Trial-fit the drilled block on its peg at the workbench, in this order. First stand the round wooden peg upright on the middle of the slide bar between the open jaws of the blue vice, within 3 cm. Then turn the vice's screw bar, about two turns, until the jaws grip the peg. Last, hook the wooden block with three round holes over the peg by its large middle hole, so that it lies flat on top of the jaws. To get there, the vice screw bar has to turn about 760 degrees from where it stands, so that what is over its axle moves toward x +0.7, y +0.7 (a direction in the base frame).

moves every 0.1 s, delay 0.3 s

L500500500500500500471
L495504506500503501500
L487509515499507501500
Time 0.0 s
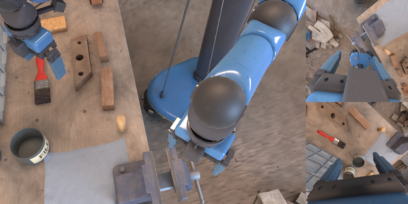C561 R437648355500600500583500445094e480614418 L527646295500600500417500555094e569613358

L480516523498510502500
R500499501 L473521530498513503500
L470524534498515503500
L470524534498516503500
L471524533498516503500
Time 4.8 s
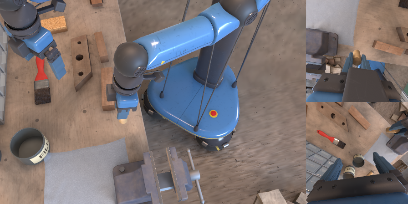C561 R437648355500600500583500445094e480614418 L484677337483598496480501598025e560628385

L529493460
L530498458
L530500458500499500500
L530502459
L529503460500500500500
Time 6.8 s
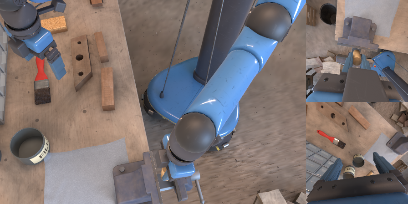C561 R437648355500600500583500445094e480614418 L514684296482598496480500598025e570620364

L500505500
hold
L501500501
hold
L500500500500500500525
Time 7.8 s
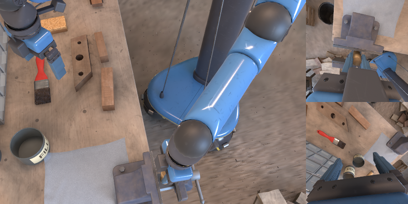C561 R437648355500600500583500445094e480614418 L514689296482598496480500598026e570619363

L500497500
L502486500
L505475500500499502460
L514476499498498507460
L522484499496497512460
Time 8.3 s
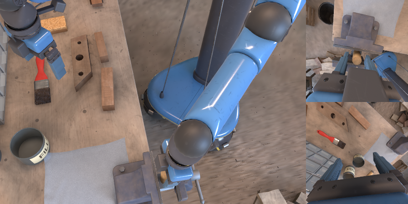C561 R437648355500600500583500445094e480614418 L514687296482598496480500598050e571620364

L528492499495497516500
L529497498495496517461
L529500497495496517500
L528500497494496517500
L527500497494496517500
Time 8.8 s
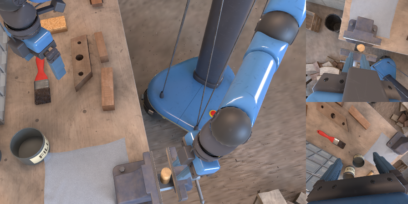C561 R438648355500600500583500445094e480614418 L525679295461591487474503597010e586635373

L527500497494496517500
L524502496494496517500
L519504495495496518500
L514507494495496518500
L509509493494496517500
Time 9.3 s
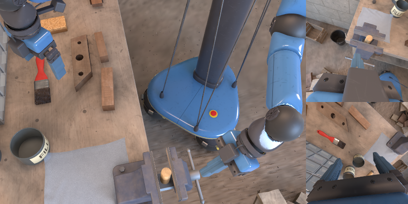C561 R437648355500600500583500445094e480614418 L539679294438574475467504594000e598643383

L504511493494496517500
L502511493495496516500
L502510493495496514500
L502507494496497511500
L502504497498498506500
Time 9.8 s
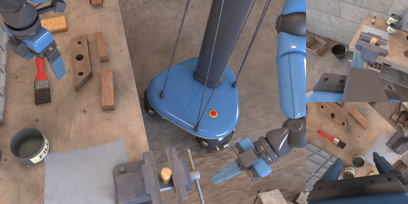C561 R437648355500600500583500445094e480614418 L544684290419544462458501591000e606647390

hold
L500500501500500501500
hold
hold
hold
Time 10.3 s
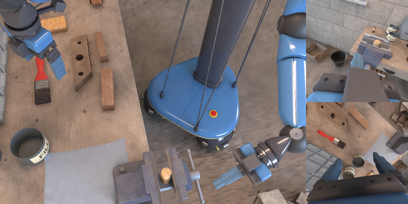C561 R438648355500600500583500445094e480614418 L545686288416534458455500590000e606647389

R500505500e500505500 L500505500e500505500
R500513500e500514500 L500513500e500513500
R500520500e500520500 L500520500e500520500
R500524500e501523501 L500524500e500521499
R500524500e501522501 L500524500e500520499
R500521500e500521500 L500521500e500520500
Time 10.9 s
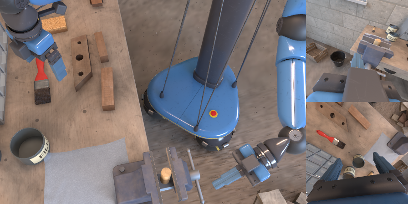C561 R438652355500600500583500445094e480619418 L545690288416534458456500590000e606652389

R500514500e499519499 L500514500e500521502
R501506501 L500506501
hold
hold
hold
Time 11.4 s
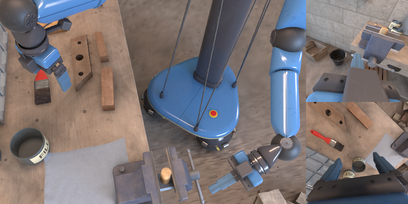C561 R437663355500600500583500445094e480628418 L545701288416534458456499590000e606661389

hold
L493500498
L485500496500500499500
L480500496
L479501496
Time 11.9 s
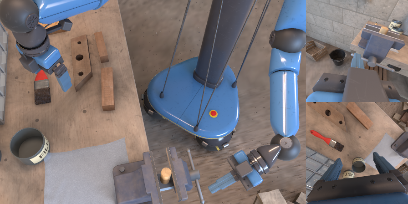C561 R438663355500600500583500445094e480629418 L545701288416534458456500590000e606661389

L486506494
L494513494
L499522495
L500530499
L499538508
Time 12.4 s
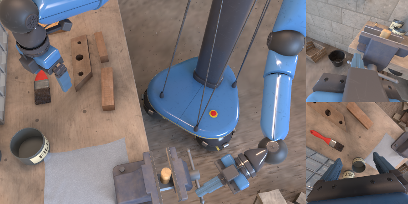C561 R437663355500600500583500445094e480629418 L536703285416534458456500590000e602659383

L497541519500500499500
R499501498 L495535532
L492522541
L491505545
R500499503499501500500 L490492549
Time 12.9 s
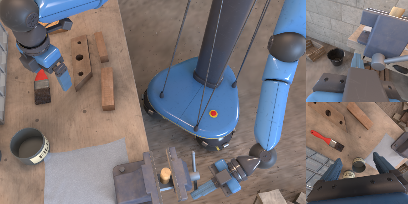C561 R438663355500600500583500445094e480629418 L534720290416534458456500590000e600658381

R497504510498507498500 L490475543
R493511518498514497500 L490461530
R492514519497518497500 L493455516
R494513517497518496500 L497454499
R495513516497517496500 L500455482
